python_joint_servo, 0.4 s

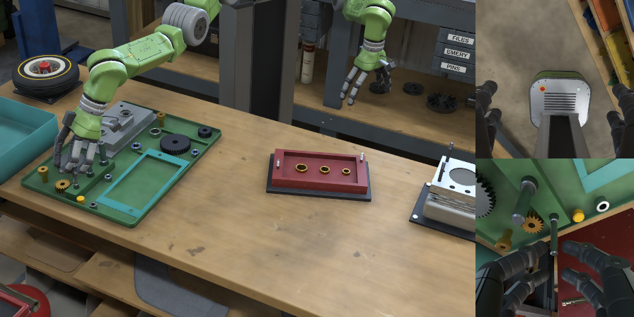R joints 63 62 -3 39 142 85 92, 365 -875 97, 1 -50 -87, 100 2 0, 15, tips 19 -15 146, 18 16 146, -18 15 146, -18 -15 146. L joints -26 -38 82 65 126 141 -118, 386 46 31, 0 0 -100, 0 -100 0, 126, tips 18 74 147, 18 -74 147, -18 -74 147, -18 74 147. Torso joints 678. Base. Camera 1546 -1172 984, -67 44 -60, 54 84 2
right.servo_j([1.098, 1.083, -0.055, 0.688, 2.481, 1.479, 1.613])
right.gripper.move(0.015)
right.move_thumb(0.019, -0.015, 0.146)
right.move_index(0.018, 0.016, 0.146)
right.move_middle(-0.018, 0.015, 0.146)
right.move_ring(-0.018, -0.015, 0.146)
left.servo_j([-0.456, -0.664, 1.434, 1.139, 2.191, 2.458, -2.067])
left.gripper.move(0.126)
left.move_thumb(0.018, 0.074, 0.147)
left.move_index(0.018, -0.074, 0.147)
left.move_middle(-0.018, -0.074, 0.147)
left.move_ring(-0.018, 0.074, 0.147)
torso.move(0.678)
base.move(0.000, 0.000, 0.000)

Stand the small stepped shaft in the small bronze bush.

right.servo_j([1.098, 1.099, -0.089, 0.646, 2.505, 1.401, 1.657])
right.move_middle(-0.018, 0.015, 0.147)
